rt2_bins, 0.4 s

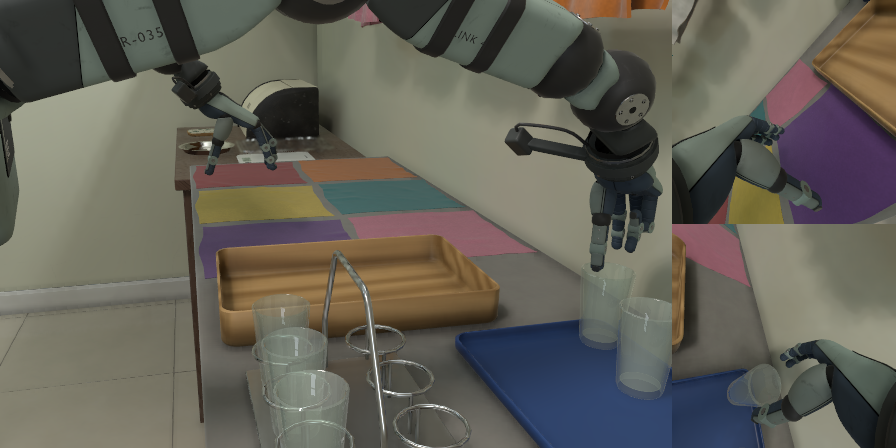R 707 -240 113, 0 -1 -100, 91 42 0, 69, tips 12 -1 104, 20 80 105, 6 80 105, -8 34 55. L 433 237 138, 0 0 -100, -100 0 0, 81, tips 13 10 103, 18 -89 104, 3 -89 105, -11 -90 102. Base. Camera 175 -711 342, 39 87 -29, 91 -40 0

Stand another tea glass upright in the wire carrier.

0 131 129 106 128 128 128 28 128 128 128 128 128 128 128 128 128 128 128 128 128 128 128 128 128 128 0 128 128 128 128 128 128 128 128 128 128 128 128 128 128 128
